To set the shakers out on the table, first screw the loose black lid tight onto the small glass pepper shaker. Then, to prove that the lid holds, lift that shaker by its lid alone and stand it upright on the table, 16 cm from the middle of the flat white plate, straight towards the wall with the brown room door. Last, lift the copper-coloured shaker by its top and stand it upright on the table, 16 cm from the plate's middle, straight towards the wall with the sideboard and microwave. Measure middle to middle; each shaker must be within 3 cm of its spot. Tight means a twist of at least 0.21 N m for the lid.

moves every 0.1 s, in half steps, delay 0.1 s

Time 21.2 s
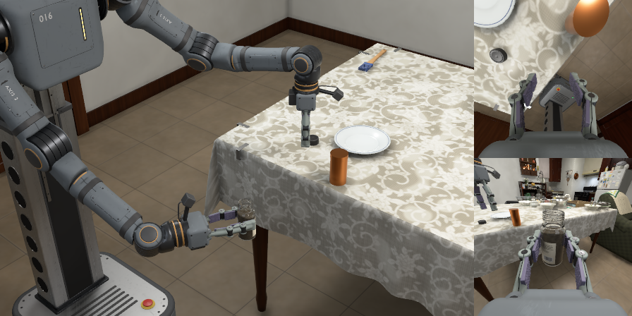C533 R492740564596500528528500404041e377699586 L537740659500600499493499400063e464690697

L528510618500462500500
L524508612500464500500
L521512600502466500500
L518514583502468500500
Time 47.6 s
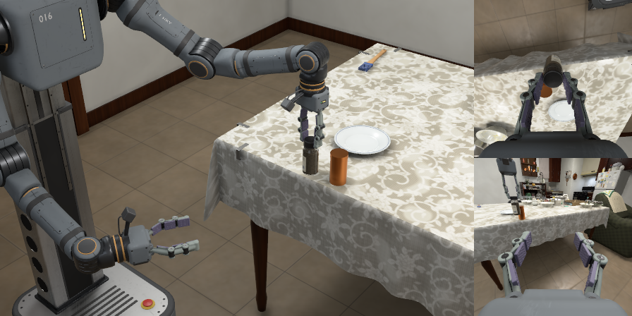C533 R460738550596500528528500404080e350710588 L538727635500600499433501575037e468685675

L518496638502478500500
L517496635502478500500
L517496635500478500500
L517496635500476500500
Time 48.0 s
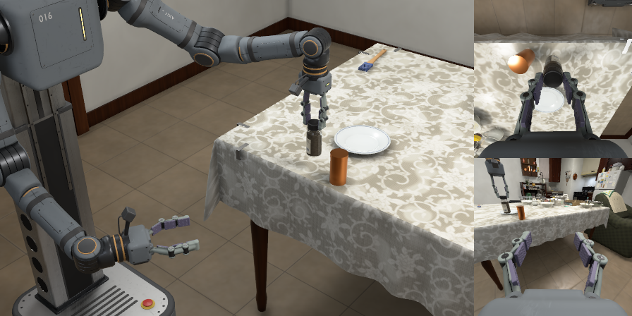C533 R460738550596500528528500404080e350710588 L543727661501600500422501563037e469683698

L519496636500476500500
L519496636500476500500
L517496635502478500500
L517494631502478500500
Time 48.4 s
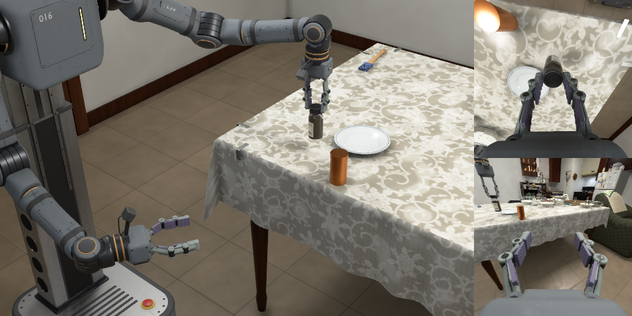C533 R460738551596500528528500404080e350710588 L546727682500600499415501553037e469678710

L515494623502480500500
L514500613500480500500
L511508601500480498500
L508522581502484498500
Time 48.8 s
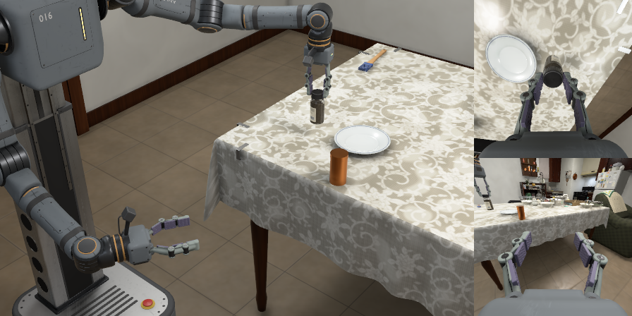C533 R460738551596500528528500404080e350710588 L549727704500600499409500542037e469671719

L504538554
L500540528
L497528510
hold
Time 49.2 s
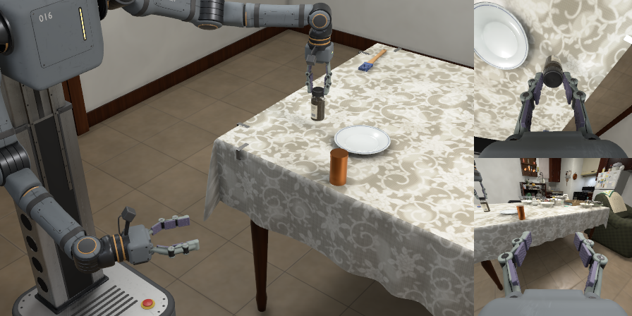C533 R460738551596500528528500404080e350710588 L551733715500600500406500535037e469670720

hold
hold
hold
L496496500498500500500
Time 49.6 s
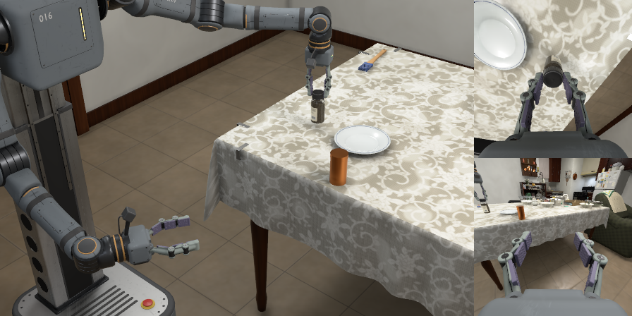C533 R460738551596500528528500404080e350710588 L551735715501600500406500535037e469671719

hold
R496498498
hold
hold
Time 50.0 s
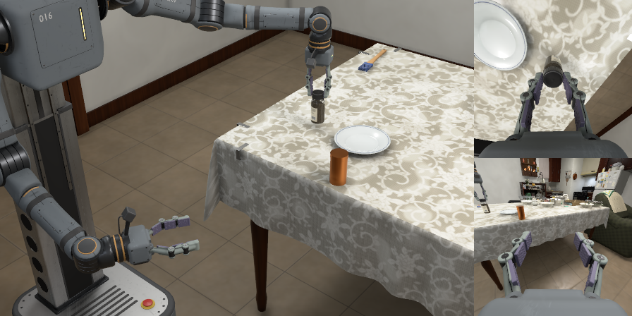C533 R460738550596500528528500404080e350710588 L551735715500600500406501535037e469671719

hold
L498510496
L498524494502500500500
L498530494
L498526498502500500526
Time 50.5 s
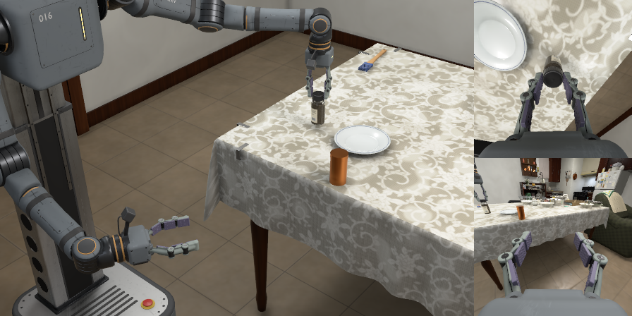C533 R460738550596500528528500404080e350710587 L551737715500600499407501535037e470671717

L496514500
R496498500
hold
L496498500
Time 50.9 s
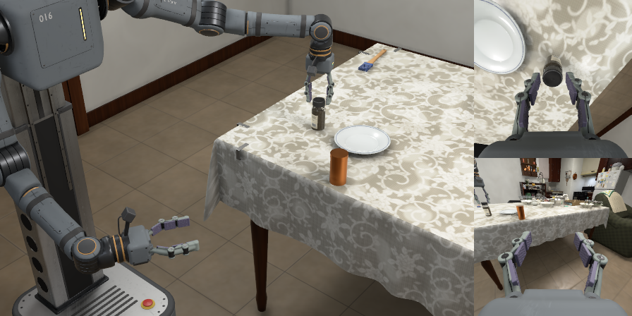C533 R460738550596500528528500404080e350710587 L552741715500600500407500536055e470673715

hold
hold
hold
hold
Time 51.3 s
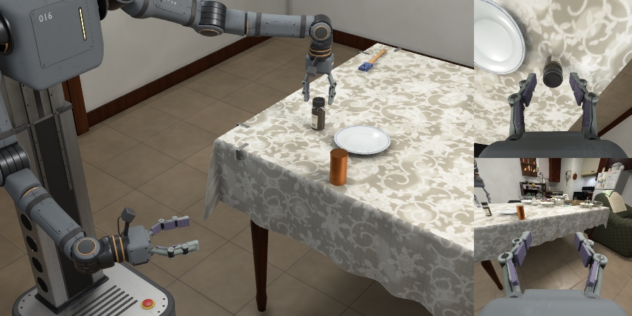C533 R460739550596500528528500404080e350710587 L552741715500600500407500536063e470673715

hold
hold
L494496500
L494494498
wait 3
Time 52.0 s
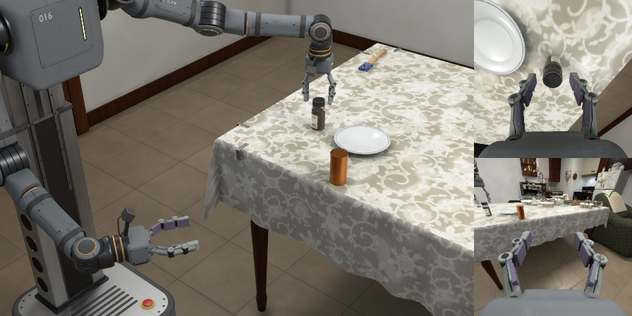C533 R460739550596500528528500404080e350710587 L551741714500600500406500535063e470673715

L496470500
L496444498
L495420484
L494420468498498500500
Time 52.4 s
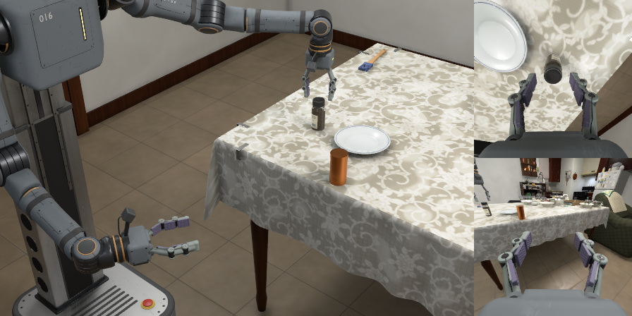C533 R460739550596500528528500404080e350710587 L551734714500600500407500536063e470671719

L495440462498484502500
L497464462494468502500
L497486460492458503500
L497496454492454501503
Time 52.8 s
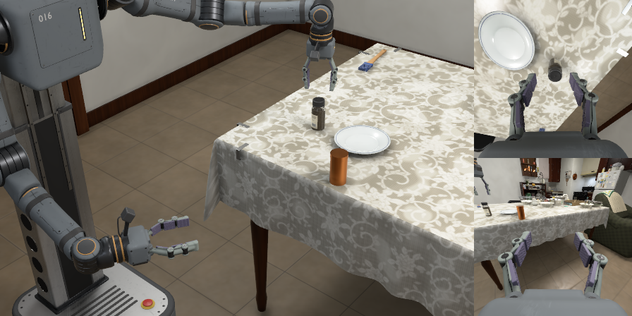C533 R460739550596500528528500404080e350710587 L551726708500600499403500525063e470670719

L498498446492454501500
L496500440492454499500
L497500434492454499500
L497502432492452499500
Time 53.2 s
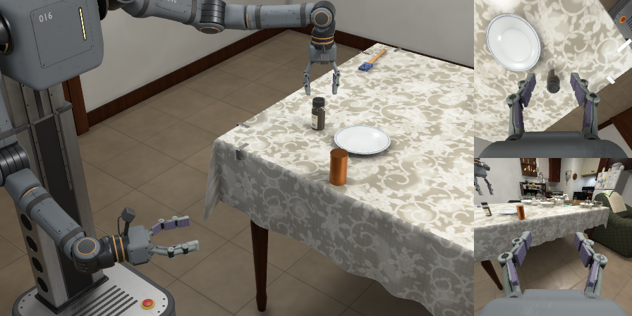C533 R460739550596500528528500404080e350710587 L551726699500600494400500497066e471671716

L499502434492452499500
L499502434492452497500
L496502436492454497500
L497502434492454497503
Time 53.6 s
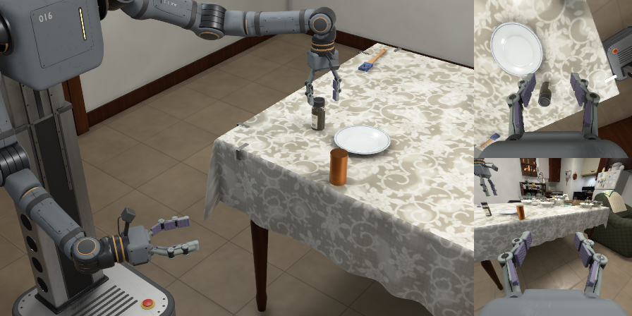C533 R460739550596500528528500404080e350710587 L552727687503599490405500469066e471674712

L497502434492454497500
L499502434492454495500
L499502434492454493500
L498502436492454493500
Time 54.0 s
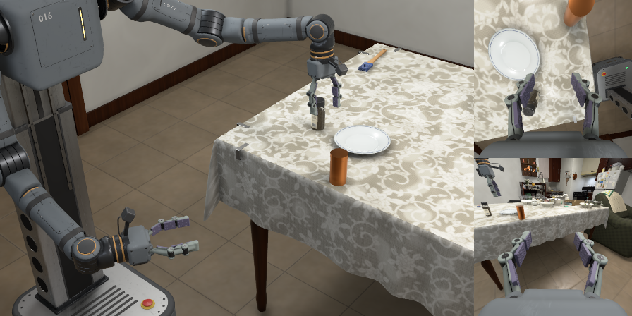C533 R460739550596500528528500404080e350710587 L552728675508599488417500444069e470678709

L498502436492452495500
L498502436494452496500
L499502434494454494500
L499502434495454492503
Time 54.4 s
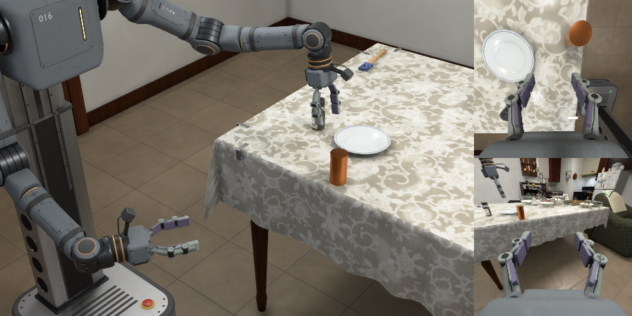C533 R460738550596500528528500404080e350710587 L552729664515598487436500423069e469682704

L499502434495454492500
L498502436496454494504
L498500436496454494500
L498502436497454492500
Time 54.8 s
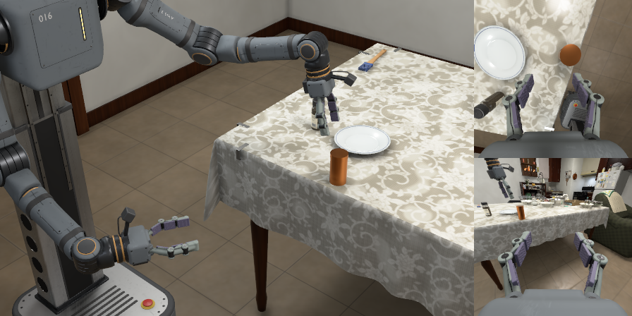C533 R460738550596500528528500404080e350710588 L552730653522597490460500409074e468686696

L498502436497454492500
L498502440499456492500
L497498458498468494500
hold
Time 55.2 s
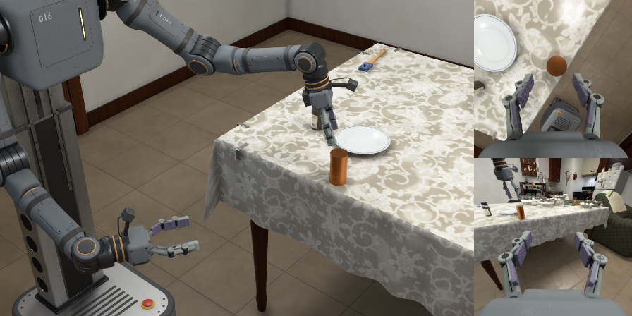C533 R460739550596500528528500404080e350710588 L553731642528596496486500401074e466689685

hold
L498498502500500500500
hold
L498498500
